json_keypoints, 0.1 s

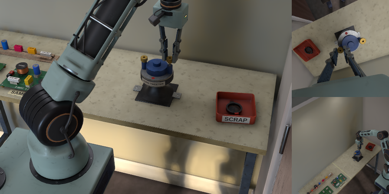R 565 -124 174, 0 0 -100, 12 99 0, 23. Base. Camera -527 -402 944, 72 24 -64, 30 -95 -2
{"arm": {"points": [565.0, -123.5, 293.7, 562.3, -144.8, 173.8, 567.2, -102.6, 173.7]}, "base": [0.0, 0.0, 0.000]}

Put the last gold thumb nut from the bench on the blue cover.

{"arm": {"points": [564.3, -123.5, 293.8, 562.8, -140.8, 173.8, 566.8, -106.1, 173.8]}}
